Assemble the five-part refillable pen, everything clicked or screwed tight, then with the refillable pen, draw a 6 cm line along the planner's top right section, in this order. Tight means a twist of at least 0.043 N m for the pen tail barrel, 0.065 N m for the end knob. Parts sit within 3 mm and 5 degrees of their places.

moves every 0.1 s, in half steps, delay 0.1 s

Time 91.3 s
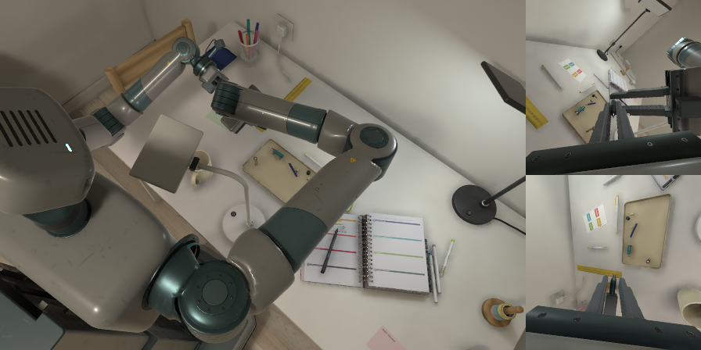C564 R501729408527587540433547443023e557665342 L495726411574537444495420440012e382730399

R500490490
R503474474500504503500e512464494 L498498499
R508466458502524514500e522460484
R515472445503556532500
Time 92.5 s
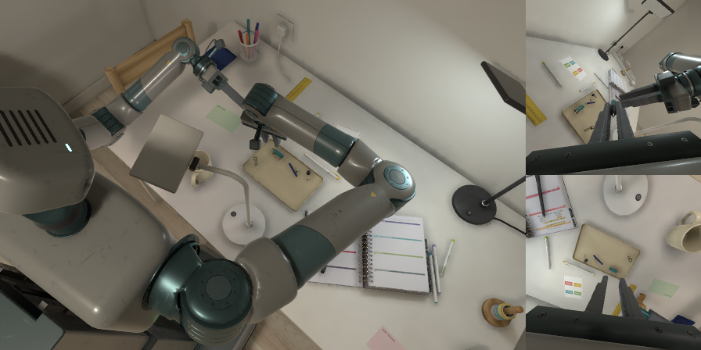C564 R511736391512598518413502549026e568676326 L495726412574537444498418443012e382730399

R543568471494616523500 L498496499493496505500
R544568476494616518500 L498498499493496505500
R546568477493618515500 L498496499493496505500
R545568482494616511500 L498496499493496505500
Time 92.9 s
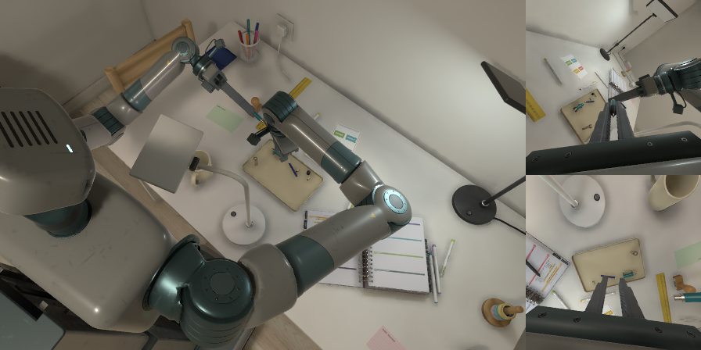C564 R519748386507600507465496594026e569689318 L495726412574537445503416446012e382730400

R544570483494616508500 L498496499493498505500
R544568486493616505500 L498496499493498505500
R543566491494618501500 L498498499492496507500
R542564492494618498500 L498498499492496507500
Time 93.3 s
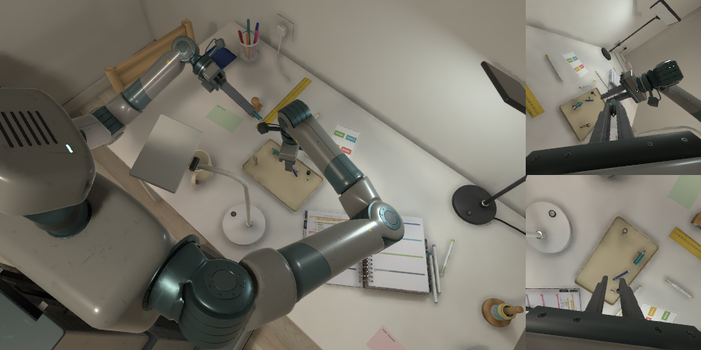C564 R526760384503600499534500594026e567698312 L495726412574537444506414450012e382729400

R532560495495612493500e470552489 L498498499493496505500
R525554497496602492500 L498496499493496505500
R512540497498578493500
R507520498499546494500 L498498499
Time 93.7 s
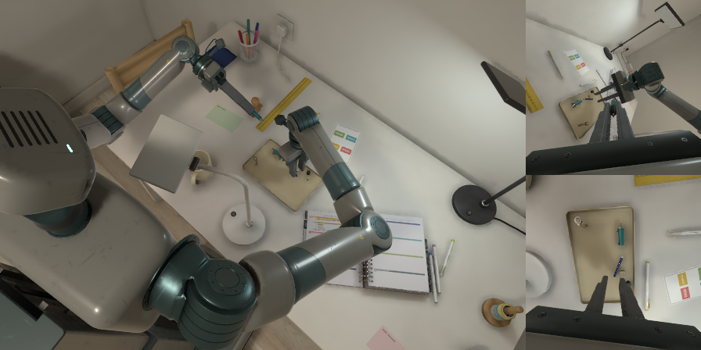C564 R532770383503600493584501554026e563707309 L495725412574538445510412454012e382729400

hold
hold
hold
hold
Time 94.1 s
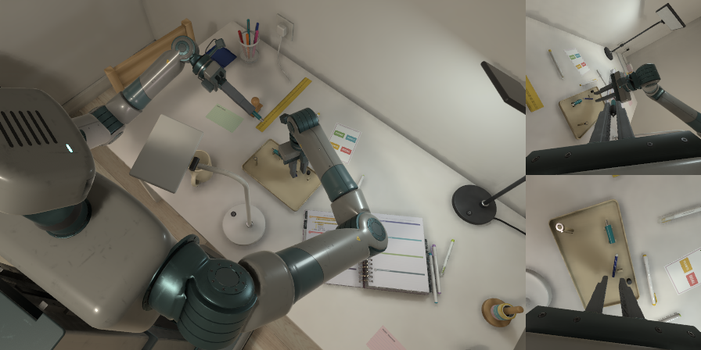C564 R533772383504600492591500542026e561709309 L495725412574538445511412454012e382729400

hold
R498516499500498500489
R498534499
R497542498
R500534497
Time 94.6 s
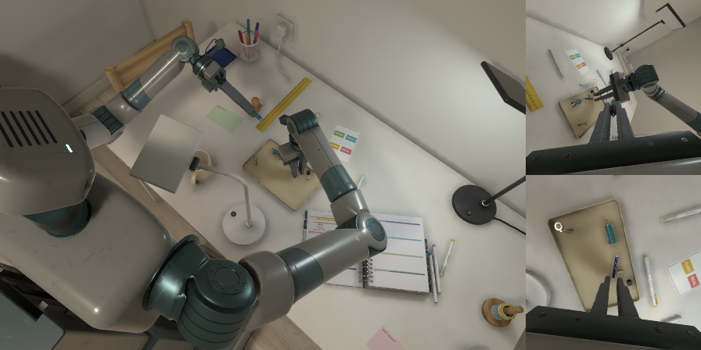C564 R533775383504600492590500543015e561710309 L495725412574538445511412454012e382729400

R498518499
R500508497
hold
hold
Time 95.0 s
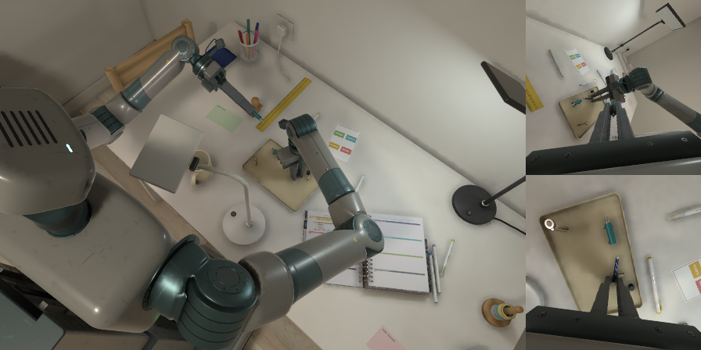C564 R533779383504600492590500543015e560712309 L495725412574538445511412454012e382729400

R498498499500500500484
hold
hold
hold
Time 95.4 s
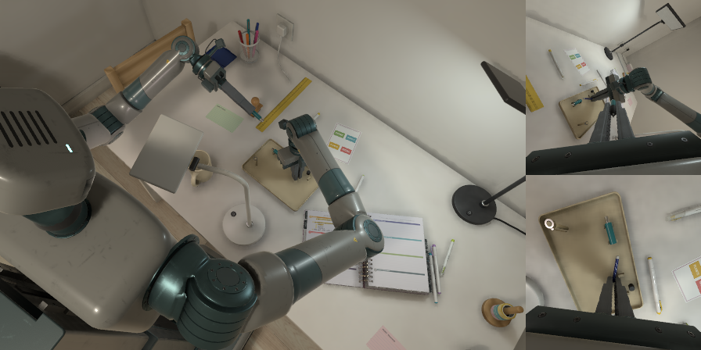C564 R532779383504600492590500543006e560712309 L495725412574538445511412454012e382729400

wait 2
R500474497
R504448498503496500500
R524418499513476493500
R538402500527456485500
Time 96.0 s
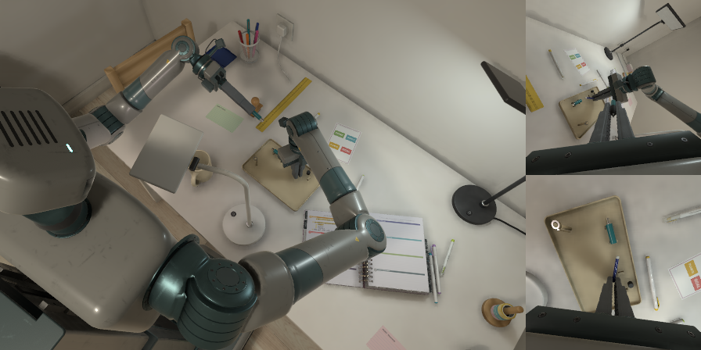C564 R533774383504600493590499544006e561710309 L495725412574538445511412454012e382729400

R522384507541448489500
R482372519550454498500
R442370536551464507500
R416380546548472510500
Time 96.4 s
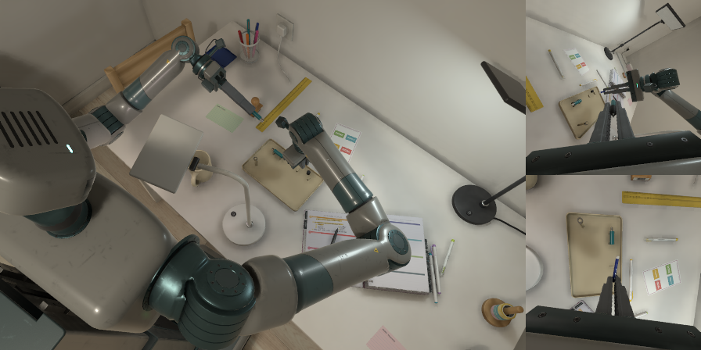C564 R535755385508598519574481565006e570702300 L495725412574538445511412454012e382729400

R408404555538478510500
R414428555529486508500
R430454547518492506500
R450470535
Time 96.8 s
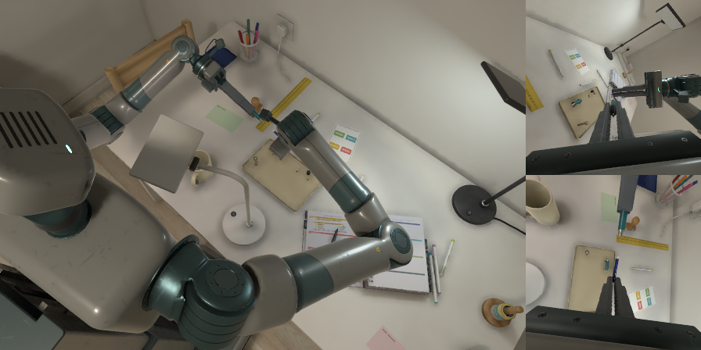C564 R520739394500591541567470568006e571700301 L495725412574538445511412454012e382729400

R472484519
R487492507
R496496499
hold
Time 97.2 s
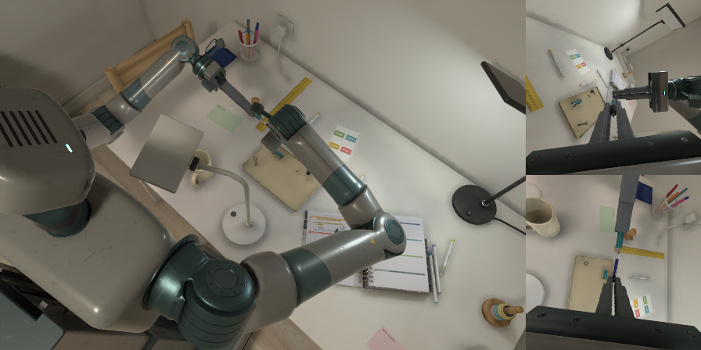C564 R515736397498590543567469568006e569701306 L495725412574538445511412454012e382729400

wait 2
R499498502501498498500
R496498502
R493496502
R492494504
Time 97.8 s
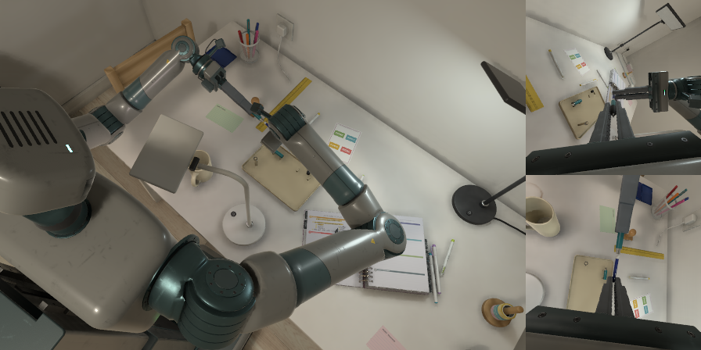C564 R515736398498590543566469568006e569701307 L495725412574538445511412454012e382729400

R491494505
R491494505
R489494504
hold
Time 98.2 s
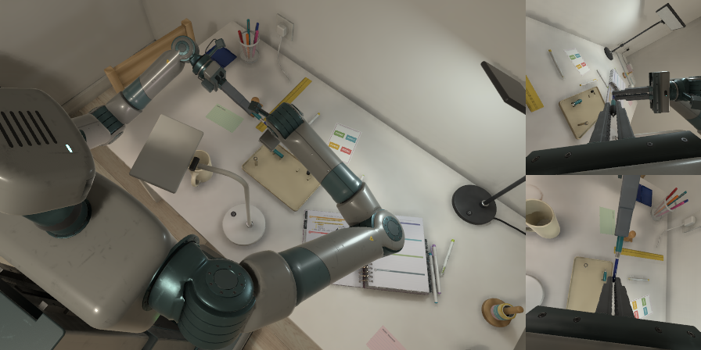C564 R514736399498590543566468568006e568701308 L495725412574538445511412454012e382729400

R494496501
hold
hold
hold
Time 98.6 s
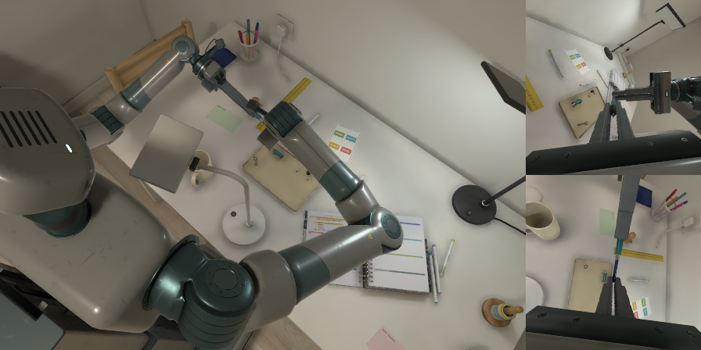C564 R513735399499590543566468568006e567701309 L495725412574538445511412454012e382729400

R491494505
R481488511
R475486516
R474486517
R475488516e481504528
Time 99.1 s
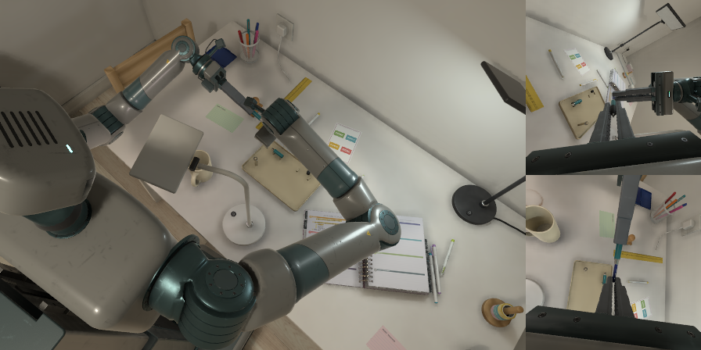C564 R511734401498590543566468568006e566700312 L495725412574538445511412454012e382729400

R480488512
R485490509
R488492506
R491494505
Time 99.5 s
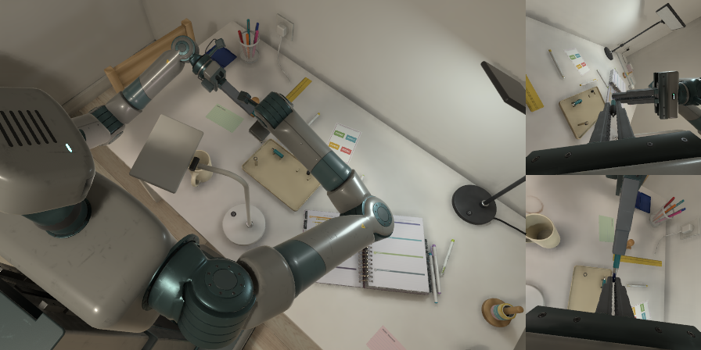C564 R507732404498590543566468568006e563700317 L495725412574538445511412454012e382729400

R491494505
R492494504
hold
hold
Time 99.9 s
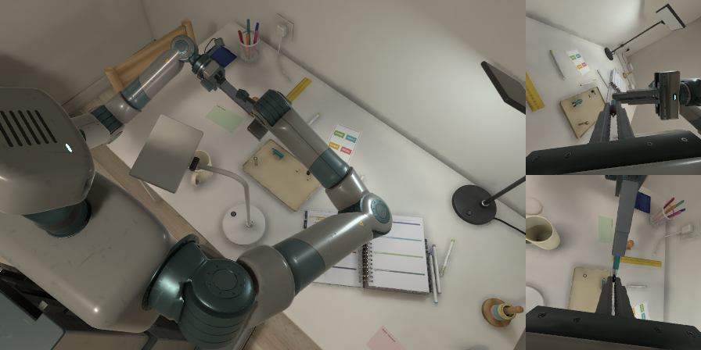C564 R507732404499590543566468568006e562700318 L495725413574538445511412454012e381729400

R500498497
R503500492
R506502492
R506502492
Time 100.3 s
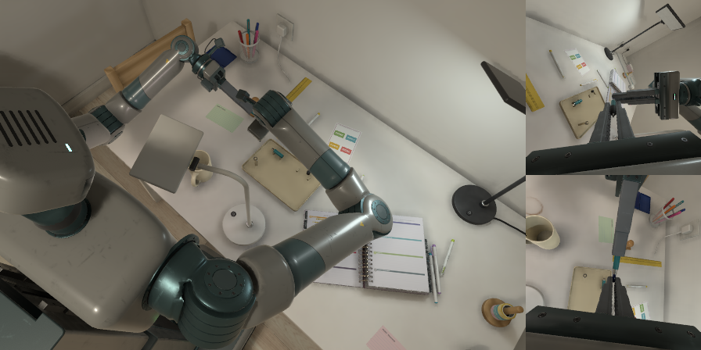C564 R507732404499590543566468568006e563700318 L495725412574538445511412454012e381729400

hold
hold
hold
R502500497500500500520
hold
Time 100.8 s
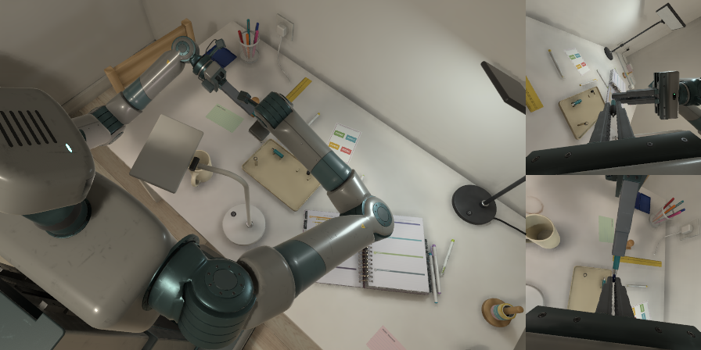C564 R507732404498590543566468568006e563700316 L495726412574538445511412454012e382729400

hold
hold
R499494494
R506482482
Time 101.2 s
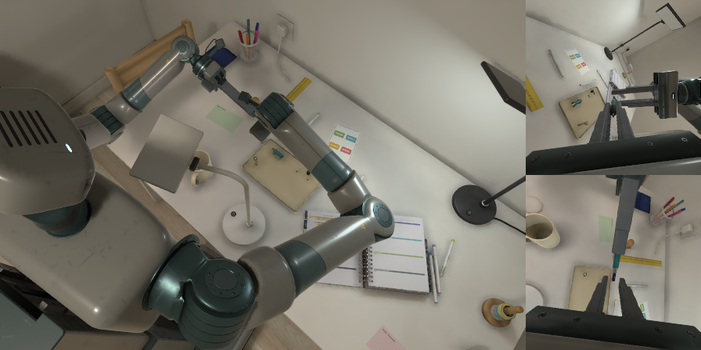C564 R508732403498590543566468568026e563701316 L495725412574538445511412454012e382729400

R518472471497500500500 L498498496
R539480470487498500500 L494500488496498502500
R554504479471496498500 L489504476495498503500
R552554498456498491500 L478510460491496505500
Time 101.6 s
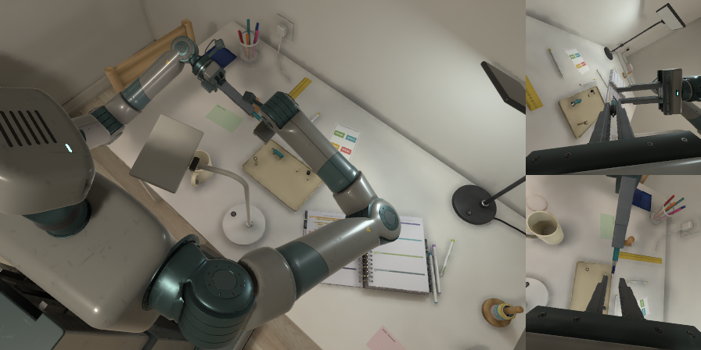C564 R512729399498592540566471570026e566698314 L495726411574538445512411455012e381729400

R536598513447500484500 L471512449489496507500
R518630519443502476500e442484597 L469514445489496507500
R505638517444504471500e430474608 L471510449491496505500
R504634511449506471500e422476606 L478508457493498505500
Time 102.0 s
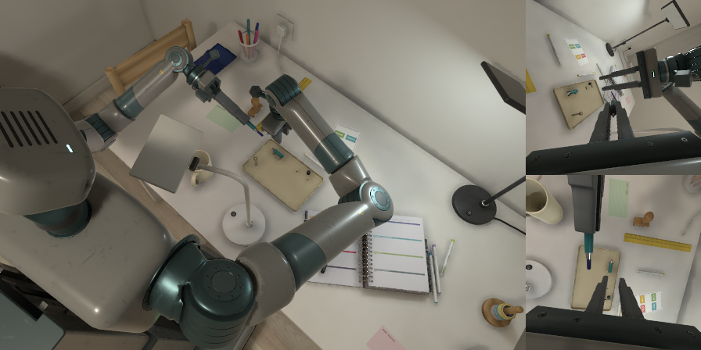C564 R518746401507599510563488576026e562695323 L490728403574538445517410461012e375733396

R501622506455506473500 L483506466493498505500
R502596501466506478500 L489504479
R498568499475504486500 L494502488
R500538497
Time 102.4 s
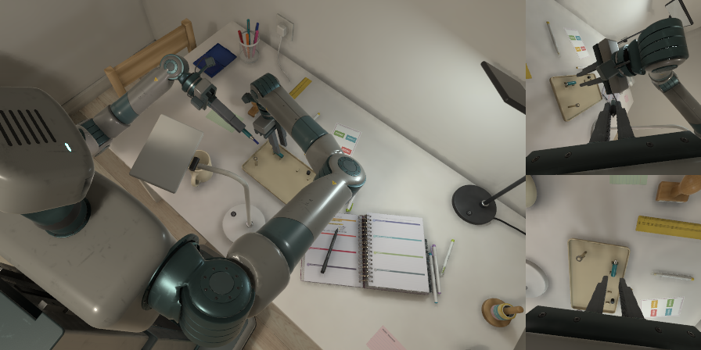C564 R518766403521596483565499576026e548693340 L488730398574538444519409464012e371735392

R500516497495500496500 L501496496500500500500
hold
hold
hold
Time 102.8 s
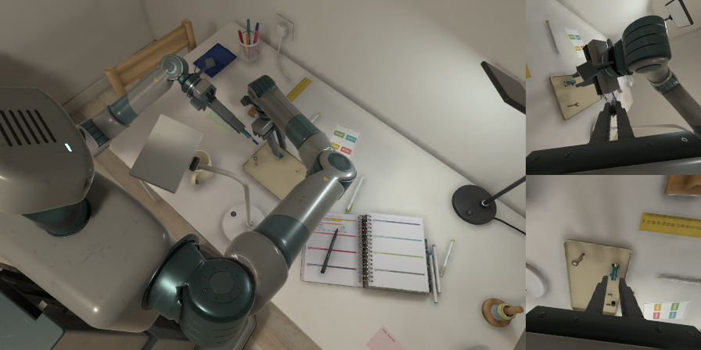C564 R518770403523595479566500575026e543694343 L487729398574537444520409464012e371735392

R500514500502498501496
R501530498
R501540498500496500500
R501534498
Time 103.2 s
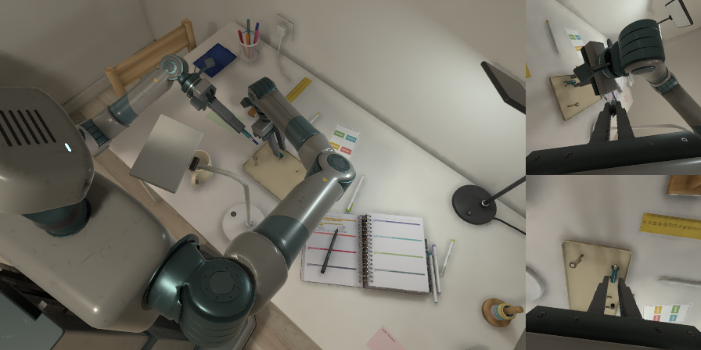C564 R518773403523595480565500576022e543695342 L487729398574537444519409464012e371735392

R500520497
hold
hold
hold
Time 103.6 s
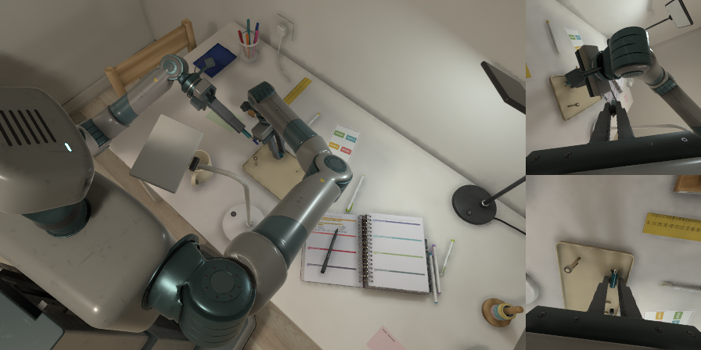C564 R518777403524595480564500577022e541697342 L487729398574537444519409464012e371735392

R500498497500502500478
hold
hold
hold
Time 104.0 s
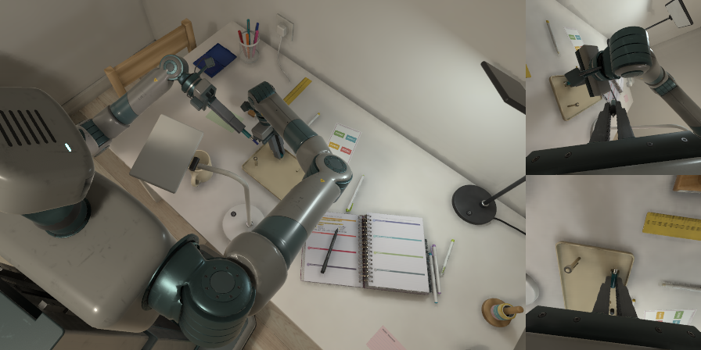C564 R518777403524595479565500576012e541697342 L487729398574537444519409464012e371735392

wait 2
R501476498503506502500
R501452496506518505500
R507436488513550515500
R511436473517586526500
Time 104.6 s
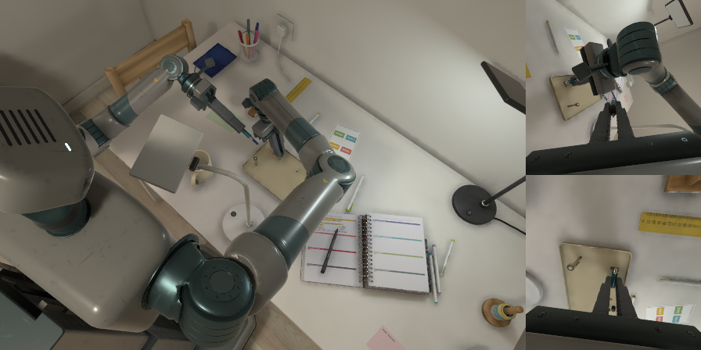C564 R518772403521596480569500572012e543696342 L487729398574537444519409464012e371735392

R517442462520612533500
R517446455516622535500
R515450451508622535500
R511454450503622532500e551544390
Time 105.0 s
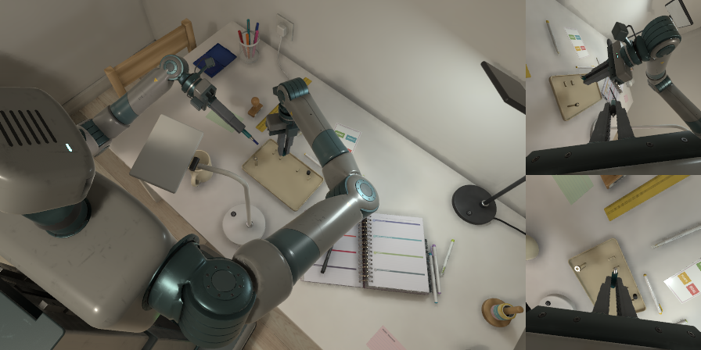C564 R521762397492599487598510518012e555698329 L488729398574537444519409464012e371735392

R507456452497620533500
R501458453493620532500
R496458456490618533500
R489460459487616533500
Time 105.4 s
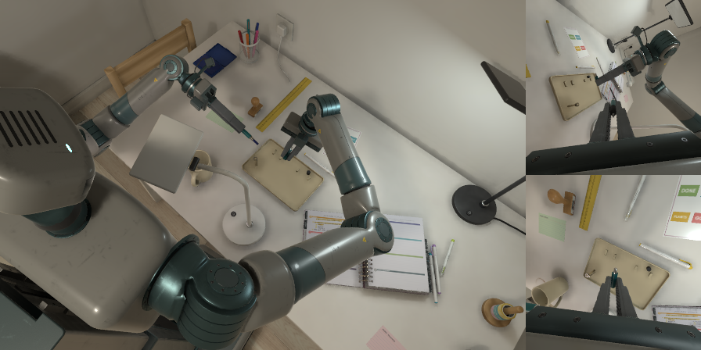C564 R522755389468595501582528449012e564705310 L488729398574537444519409464012e371735392

R483462464486614535500
R476462469486612535500
R469462475487608536500
R461462482487604536500e482548425
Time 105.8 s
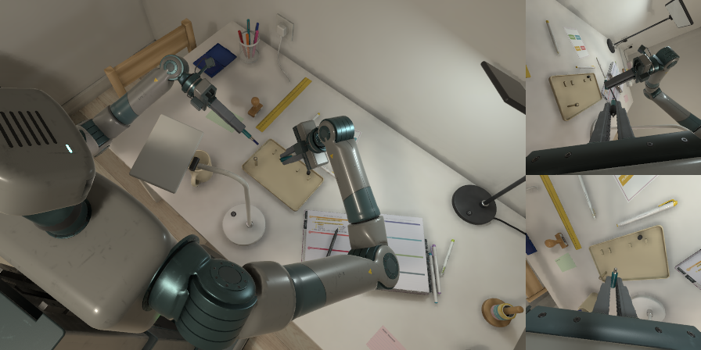C564 R519748383457588520525533409012e567712292 L488729398574537444519409464012e371735392

R453464491489600540500
R446464501491596541500
R442464513494588541500
R440464522497578536500
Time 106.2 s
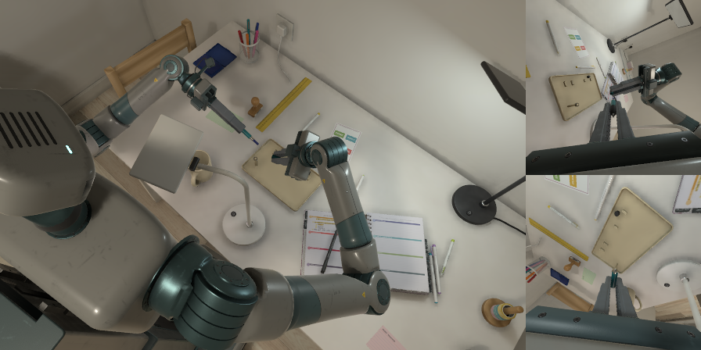C564 R512742382456580541462525411012e563720280 L488729398574537444519409464012e371735392

R448470528499552524500
R459478524
R476486517
hold
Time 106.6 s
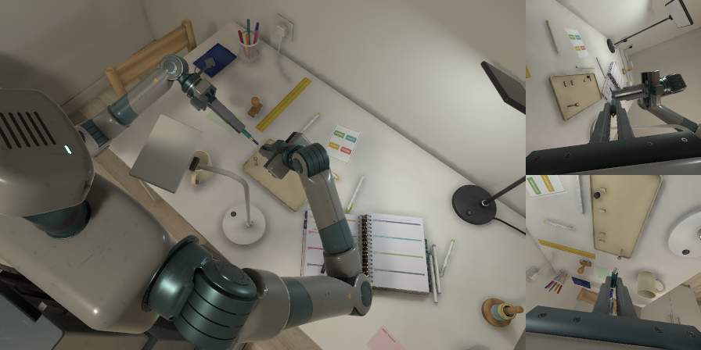C564 R503738386460575553435518426012e555728280 L488729398574538444520409464012e371735392

hold
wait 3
R498500499500500500505
R496500499
R494498501
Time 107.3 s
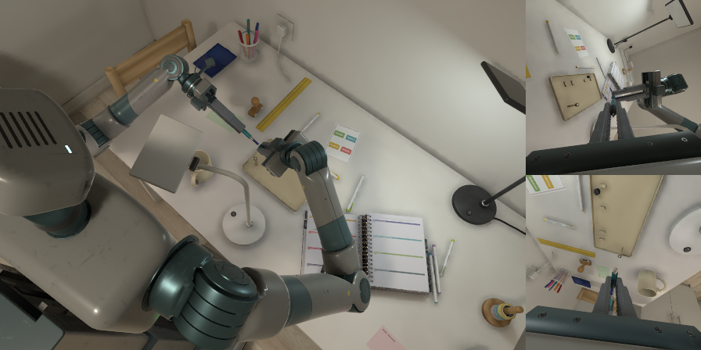C564 R503737387460575553435518426012e554728282 L488729398574537444520409464012e371735392

R490496503
R487492507
R484492510
R483490512
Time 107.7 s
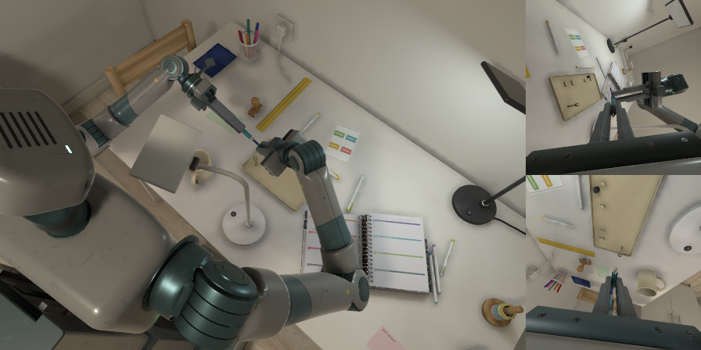C564 R501737388460575553435517426012e554729283 L488729398574538444520409464012e371735392

R483490512
R485490509
R487492507
R488492506
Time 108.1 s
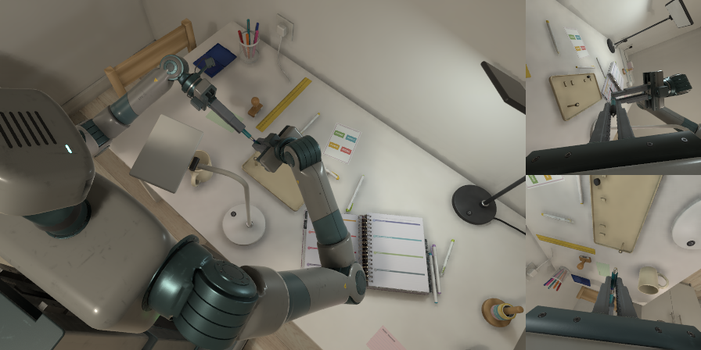C564 R499736390460575553435517426012e552729287 L488729398574537444520409464012e371735392

R489494504
R491494505
R488494506 L500500497
hold
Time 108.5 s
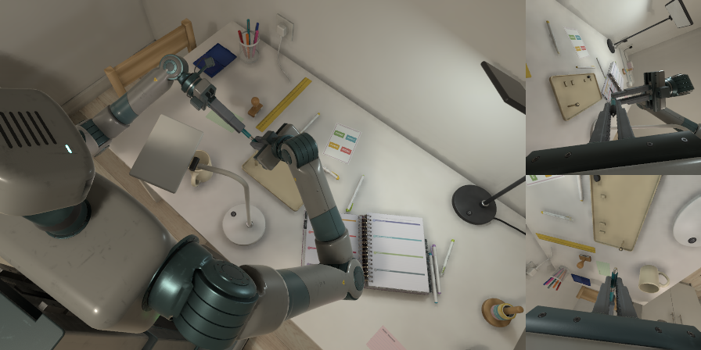C564 R497735391460575552435517426012e551729289 L487729398574538444520409464012e371735392

R490494503
hold
hold
R497500500
R500504497
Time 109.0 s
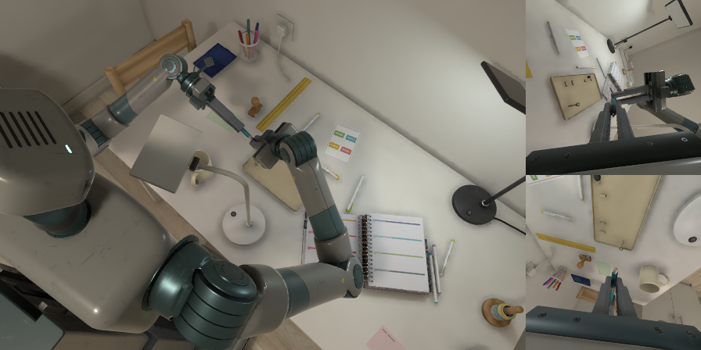C564 R497735391461576552435517426012e551729290 L487729399574537444519409464012e371735392

R501504498
R503500500
R502496501
R502494501
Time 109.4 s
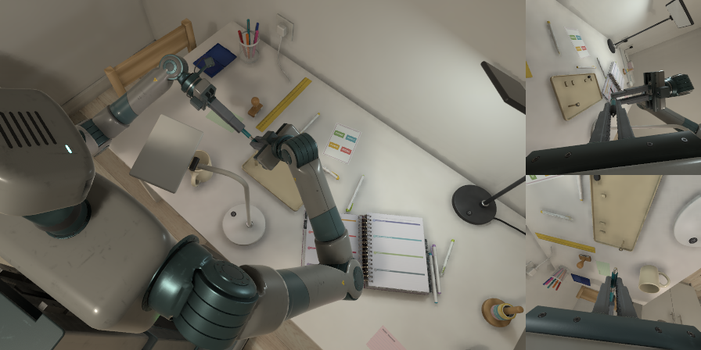C564 R497736391460575553435517426012e551729289 L487729398574538445520409464012e371735392

R501492498
R500492497
R497492495
R495494493
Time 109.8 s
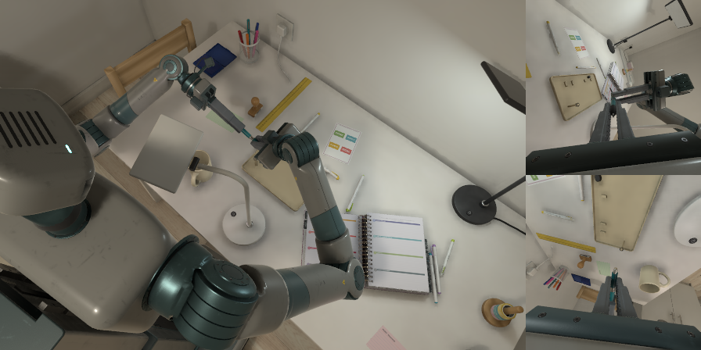C564 R498735391460575552435517426012e552729289 L487729398574537444519409465012e371735392

R495496493
R494500495
R494502495
R494502498
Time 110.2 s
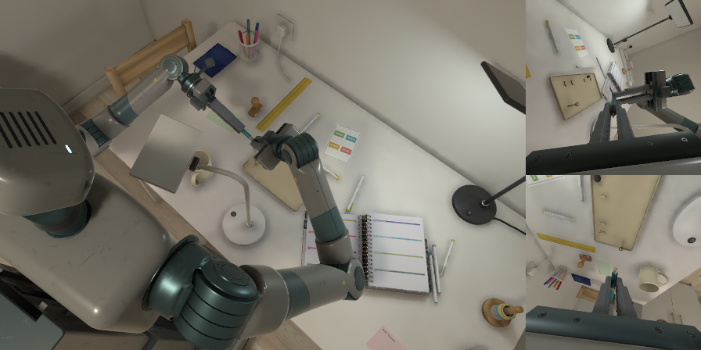C564 R498735390460575553435518426012e552729288 L487729398574537444519409465012e371735392

R496502499
R496504502
R498504503
hold
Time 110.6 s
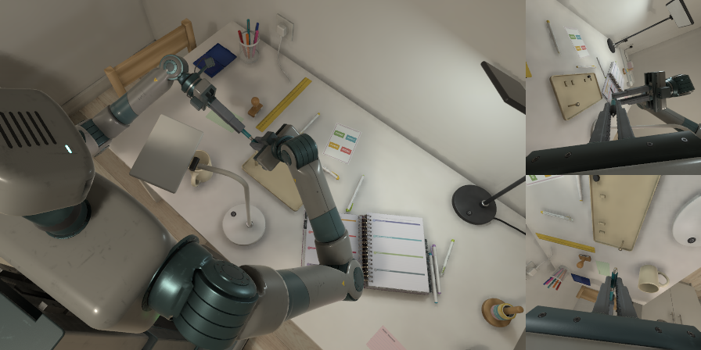C564 R497735390460575553435517426012e551729288 L487730398574538444520409464012e371735392

R499498502
R500494500
R496492502
R491490505
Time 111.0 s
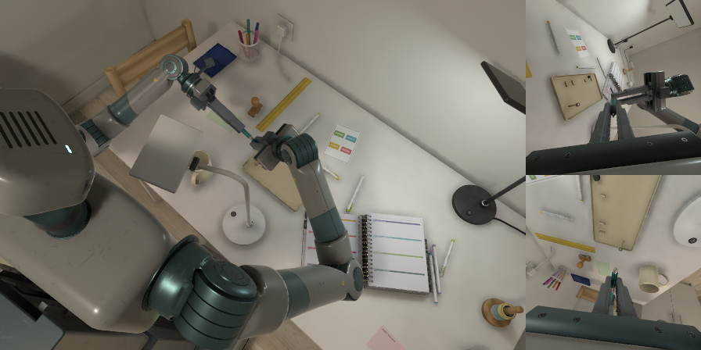C564 R497735391460575553435517426012e551730288 L487729398574538445520409464012e371735392

hold
hold
hold
hold
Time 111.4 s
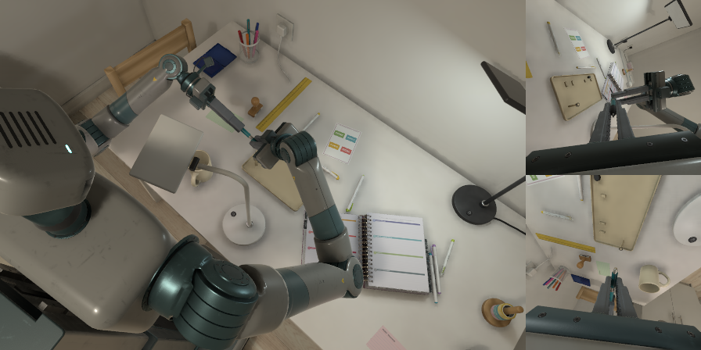C564 R497735391460576552435517426012e551729290 L487729399574537445519409464012e370735392

R497500500
R500506500
R503504500
R503500502
R503494502
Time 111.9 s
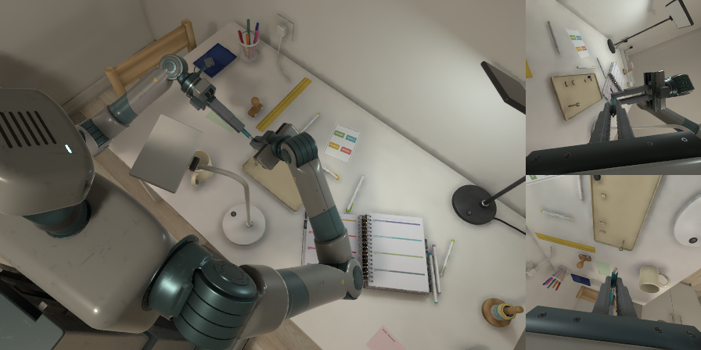C564 R497736391460575552436517426012e551730289 L487730398574538445520409464012e371735392

R503492502
R501490498
R499490494
R498492493
